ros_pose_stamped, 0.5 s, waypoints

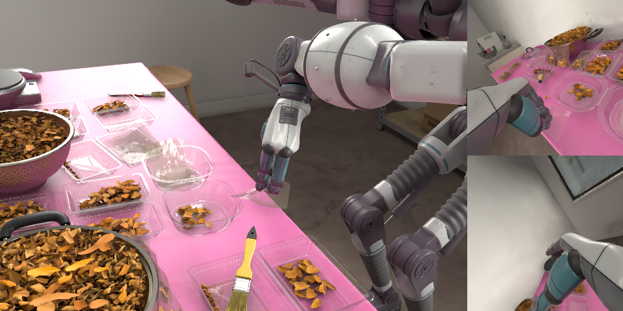R 653 -297 1193, 91 20 -36, 22 -98 0, 119, tips 21 -14 152, 30 130 154, 6 130 155. L 638 104 815, 14 -5 -99, -49 -87 -3, 0, tips 20 -50 152, 30 -59 154, 7 -63 153. Camera 1079 800 1330, -41 -77 -49, -90 44 5
right_pose: {position: {x: 0.6526, y: -0.2972, z: 1.1933}, orientation: {x: -0.821, y: -0.090, z: -0.561, w: 0.062}}
right_gripper: {position: 0.1190}
right_thumb: {thumb_x: 0.0213, thumb_y: -0.0135, thumb_z: 0.1519}
right_index: {index_x: 0.0299, index_y: 0.1296, index_z: 0.1536}
right_middle: {middle_x: 0.0057, middle_y: 0.1302, middle_z: 0.1545}
left_pose: {position: {x: 0.6381, y: 0.1042, z: 0.8149}, orientation: {x: 0.964, y: -0.255, z: 0.073, w: 0.004}}
left_gripper: {position: 0.0000}
left_thumb: {thumb_x: 0.0201, thumb_y: -0.0499, thumb_z: 0.1523}
left_index: {index_x: 0.0305, index_y: -0.0586, index_z: 0.1536}
left_middle: {middle_x: 0.0065, middle_y: -0.0629, middle_z: 0.1530}

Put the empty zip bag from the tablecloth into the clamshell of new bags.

right_pose: {position: {x: 0.6524, y: -0.2974, z: 1.1945}, orientation: {x: -0.820, y: -0.090, z: -0.562, w: 0.061}}
right_thumb: {thumb_x: 0.0212, thumb_y: -0.0135, thumb_z: 0.1519}
left_pose: {position: {x: 0.6768, y: 0.0475, z: 0.8972}, orientation: {x: 0.944, y: -0.237, z: 0.227, w: 0.047}}
left_gripper: {position: 0.0003}
left_thumb: {thumb_x: 0.0243, thumb_y: -0.0738, thumb_z: 0.1428}
left_index: {index_x: 0.0283, index_y: -0.0429, index_z: 0.1465}
left_middle: {middle_x: 0.0066, middle_y: -0.0559, middle_z: 0.1498}
